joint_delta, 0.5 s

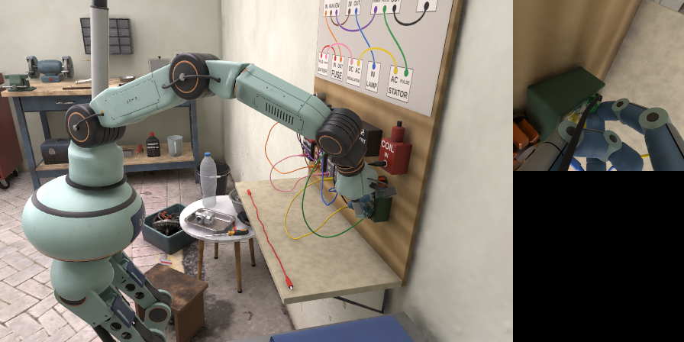R joints 32 54 50 -142 -60 -49, 669 -281 138, 44 28 -85, -89 5 -44, 11, tips 0 28 102, 7 3 143, -4 -1 141. Torso joints 280. Base. Camera 328 -1035 547, 9 92 -37, 100 -9 1

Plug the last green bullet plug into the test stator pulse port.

R504485533510513483501t500500498i488494492m511497493 B500500500
